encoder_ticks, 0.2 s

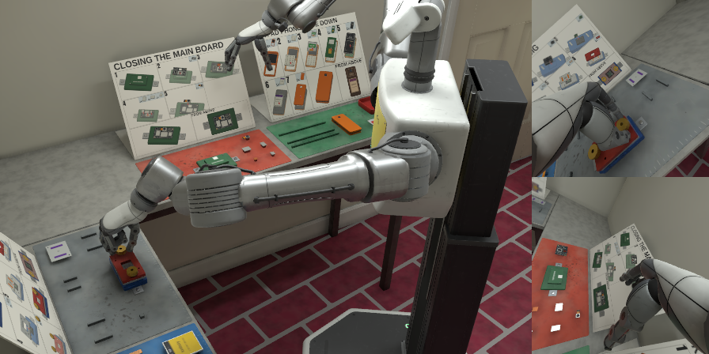R joints 9 135 -31 134 76 -19 57, 483 -475 240, 0 0 -100, 100 0 0, 104, tips 9 -10 133, 25 112 135, 7 113 135, -11 113 131. L joints 88 47 -107 102 48 -67 117, 725 167 50, 2 0 -100, -91 -42 -2, 13, tips 15 -31 134, 16 -72 135, 7 -48 68, -11 -47 60. Torso joints 668. Base. Camera 278 1295 1096, 7 -81 -58, -100 -9 1
2154,3586,1701,3577,2912,1835,2691,104,9,-10,133,25,112,135,7,113,135,-11,113,131,3048,2579,830,3206,2595,1289,3375,13,15,-31,134,16,-72,135,7,-48,68,-11,-47,60,668,0,0,2048

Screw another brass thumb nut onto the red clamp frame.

2154,3586,1700,3577,2913,1836,2691,104,9,-10,133,25,112,135,7,113,135,-11,113,131,3051,2486,879,3108,2766,1083,3577,14,15,-31,134,16,-72,135,7,-48,68,-11,-46,61,668,0,0,2048
